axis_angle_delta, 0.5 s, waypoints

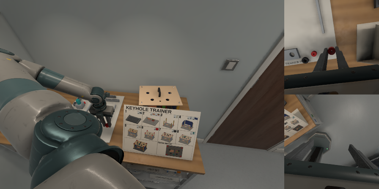R 466 -233 502, 0 0 -100, 0 -100 0, 128. L 223 529 92, 0 0 -100, 65 -76 0, 27. Base. Head 47 41. Camera 110 63 723, 51 56 -66, 74 -68 0

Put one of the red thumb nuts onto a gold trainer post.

right position: 0.1 0.0 0.0
left position: 13.5 -0.9 11.6; rotation: 0.00 0.00 -1.00 15.7; gripper: 0.0
base: 0.0 0.0 0.0
